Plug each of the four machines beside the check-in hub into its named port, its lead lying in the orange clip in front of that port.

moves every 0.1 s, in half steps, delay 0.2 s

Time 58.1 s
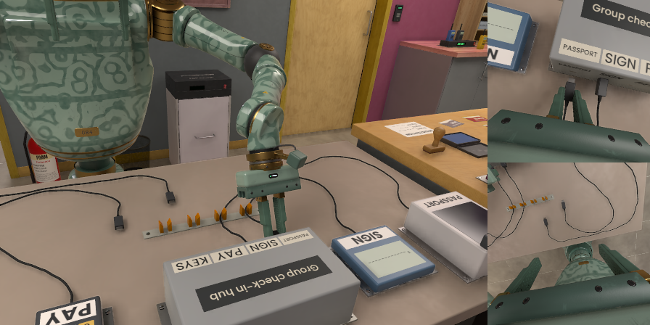C527 R433532425500600500408500462110e363484411 L525610381518589459408501460017e518547475

hold
L505498494
L507496487
L505496486
L505498486e494494488
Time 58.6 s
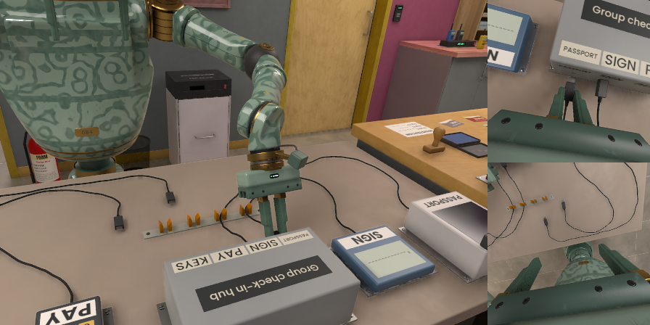C527 R433532425500600500408500462110e363484411 L525609380518589459408500461017e518547475

L506500485e492492484
L509498481497500500500e490498483
L510498475
L514498471
L513498472
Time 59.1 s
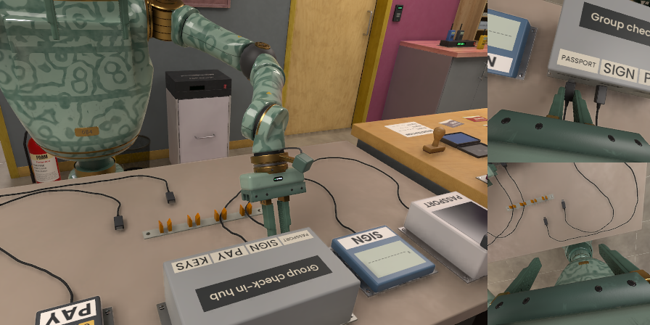C527 R433532426500600500408500462110e363484411 L526609378517590459408500461017e516547471

hold
hold
hold
L510498475
L510498473
hold
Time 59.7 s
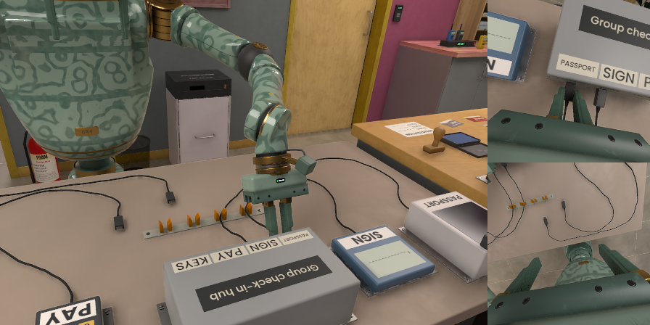C527 R433532426500600500408500462110e363484411 L527609377517590461408500461017e514547469

hold
L506500485
L502500494492500497513
L501500496
L498502499
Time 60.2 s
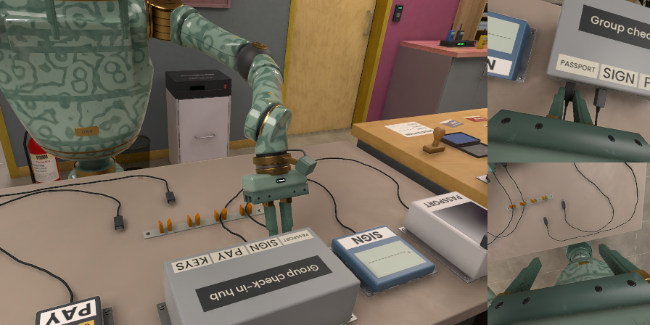C527 R433532426500600500408500462110e363484411 L527609377517591461408500461017e514547469

hold
L498494506
L498488506
L497480510
L489476522
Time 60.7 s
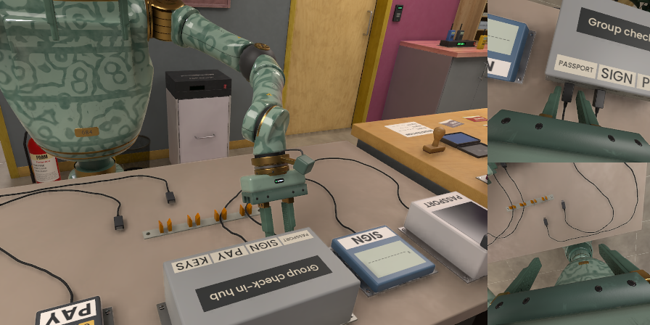C527 R433532425500600500408500462110e363484411 L527609376518589459408500461030e515547470

L483478537500500500470
L473488557503500502500
L466500574506500505500
L460514582
L460526579
